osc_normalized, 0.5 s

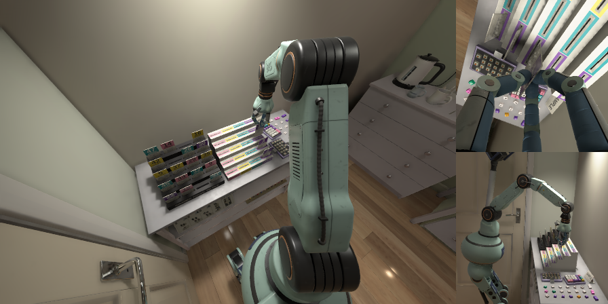R 482 -261 999, -6 0 -100, 100 0 -6, 0, tips 0 -9 146, 7 4 145, -7 4 145. Base. Head -29 52. Camera 38 174 1525, 54 -30 -79, -48 -88 0

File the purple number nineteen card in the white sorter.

[-0.004, -0.006, -0.170, 0.001, 0.002, 0.014, 1.00, 0.000, 0.005, -0.004, 0.007, 0.005, 0.001, -0.001, 0.000, -0.001, 0.000, 0.000, 0.000, 0.000, 0.000]
